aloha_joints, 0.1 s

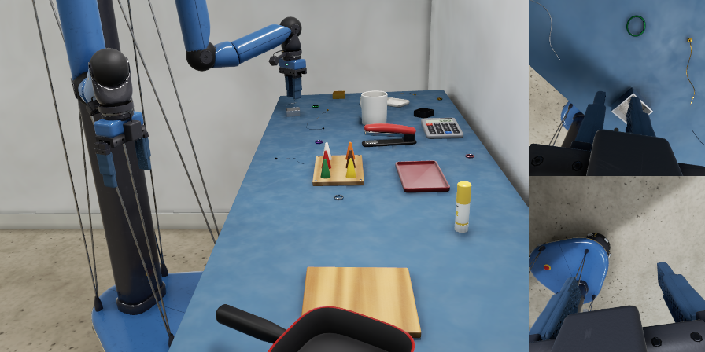R joints 35 -6 120 0 -114 -35, 331 -390 968, 0 0 -100, 0 -100 0, 94. L joints 54 -3 108 0 -105 9, 276 486 922, 1 0 -100, 89 -45 1, 28. Torso joints 799. Base. Camera 1145 -1164 1370, -49 79 -37, 86 50 -7
[0.949, -0.053, 1.885, 0.007, -1.832, 0.159, 0.30, 0.607, -0.104, 2.086, 0.000, -1.982, -0.607, 1.00, 0.799, 0.000, 0.000, 0.000]

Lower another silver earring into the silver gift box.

[1.055, 0.012, 1.830, -0.002, -1.843, 0.173, 0.30, 0.607, -0.104, 2.087, 0.000, -1.982, -0.606, 1.00, 0.799, 0.000, 0.000, 0.000]
